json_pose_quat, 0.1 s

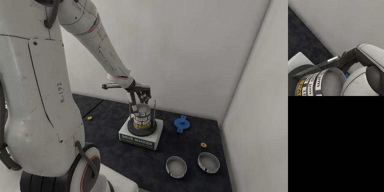R 550 80 220, 3 -27 -96, 99 16 -1, 94, tips 22 8 177, 33 123 178, 9 124 178, -14 60 80, -31 59 72. Base. Camera -13 -227 671, 77 39 -50, 45 -89 0
{"arm": {"position": [0.550, 0.080, 0.220], "rotation": [0.102, 0.643, 0.754, -0.093], "gripper": 0.094, "thumb": [0.022, 0.008, 0.177], "index": [0.033, 0.123, 0.178], "middle": [0.009, 0.124, 0.178], "ring": [-0.014, 0.060, 0.080], "little": [-0.031, 0.059, 0.072]}, "base": [0.000, 0.000, 0.000]}

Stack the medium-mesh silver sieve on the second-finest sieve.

{"arm": {"position": [0.550, 0.080, 0.214], "rotation": [0.102, 0.643, 0.754, -0.092], "gripper": 0.079, "thumb": [0.023, 0.027, 0.177], "index": [0.033, 0.114, 0.178], "middle": [0.008, 0.114, 0.177], "ring": [-0.014, 0.061, 0.080], "little": [-0.030, 0.059, 0.073]}}
